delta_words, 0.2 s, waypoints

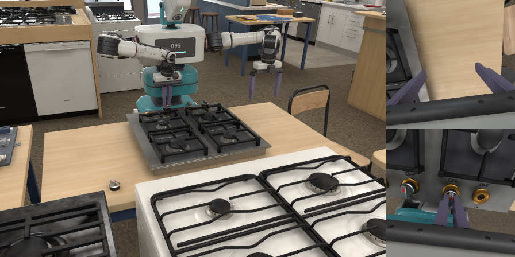R -123 630 1537, -5 99 16, -94 0 -35, 11. L 353 568 1514, 0 100 1, 93 0 36, 128. Base. Camera 1529, 1 45 89, 100 -2 0

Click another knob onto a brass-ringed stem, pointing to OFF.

R down 3 close 11 B500500500
